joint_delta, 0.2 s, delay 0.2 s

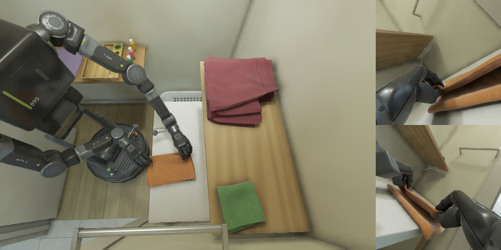R joints 14 3 -65 70 -77 -78 110, 454 -33 41, 75 -21 -63, 58 -23 78, 0, tips 12 47 122, 21 54 126, 3 55 126, -13 47 122, -28 49 110. L joints 50 14 -102 32 63 44 16, 617 61 40, 60 -50 -63, -48 40 -78, 0, tips 15 -46 122, 23 -55 125, 4 -54 125, -12 -49 122, -28 -50 109. Torso joints 384. Base. Camera 692 -132 987, -13 37 -92, 92 38 3

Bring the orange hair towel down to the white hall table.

R498487493480488492516500t507524487i499479491m502490495r500500500l500500500 L491499500486495520505500t504475487i496518492m501509496r500500500l500500500 B500500500
